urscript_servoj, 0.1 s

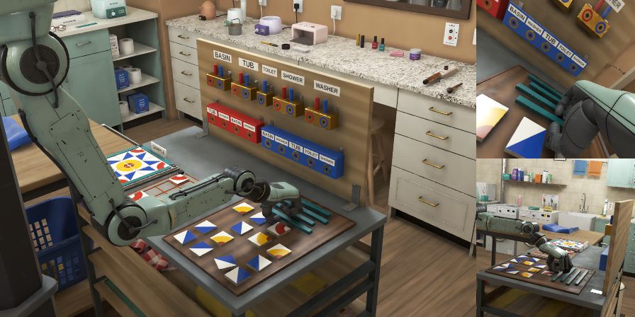R joints 22 12 79 -4 -41 7, 669 -227 10, 20 -8 -98, 87 -44 22, 8, tips 22 37 129, 24 76 131, 8 52 90, -13 48 80. Torso joints 767. Base. Camera -563 -786 893, 78 44 -45, 48 -88 -4
servoj([0.3843, 0.2010, 1.3808, -0.0717, -0.7184, 0.1202])
rq_move(238)
set_thumb([0.022, 0.037, 0.129])
set_index([0.024, 0.076, 0.131])
set_middle([0.008, 0.052, 0.090])
set_ring([-0.013, 0.048, 0.080])
set_torso([0.767])
set_base([0.000, 0.000, 0.0000])

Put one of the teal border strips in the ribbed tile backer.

servoj([0.3831, 0.2017, 1.3756, -0.0762, -0.7114, 0.1240])
rq_move(239)
set_thumb([0.022, 0.038, 0.128])
set_index([0.023, 0.076, 0.131])
set_middle([0.008, 0.053, 0.089])
set_base([0.000, 0.000, 0.0005])
